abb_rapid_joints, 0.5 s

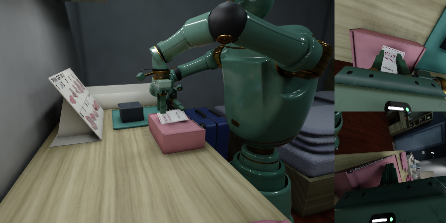R joints 72 49 -79 109 -58 59 0, 401 -43 106, -31 90 -31, 2 34 94, 0. L joints 122 8 -112 89 135 -86 101, 502 1 130, 1 0 -100, 4 -100 0, 34. Torso joints 241. Base. Camera 673 726 355, -25 -92 -30, -96 26 -1
T_ROB_R: MoveAbsJ [71.6,49.1,-78.5,108.6,-58.1,59.5,-0.1], vmax, fine, tool0;
T_ROB_R: g_MoveTo 0.0;
T_ROB_L: MoveAbsJ [122.0,8.4,-112.1,88.8,135.1,-85.7,100.8], vmax, fine, tool0;
T_ROB_L: g_MoveTo 34.0;
Set_torso [241.0];
Set_base [0.0,0.0,0.0];

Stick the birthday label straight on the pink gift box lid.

T_ROB_R: MoveAbsJ [71.2,48.8,-78.6,108.1,-57.9,59.5,-0.5], vmax, fine, tool0;
T_ROB_L: MoveAbsJ [117.8,8.0,-113.6,88.9,129.4,-81.9,100.8], vmax, fine, tool0;
